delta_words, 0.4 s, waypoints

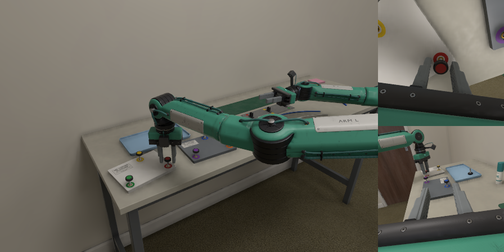R 320 444 1102, -93 0 -37, -37 -1 93, 40. L -91 548 806, 1 100 0, 100 -1 -8, 34. Camera 590, -1 46 89, 100 3 0

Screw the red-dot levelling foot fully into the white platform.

R right 0 L right 0 ccw 40 close 5
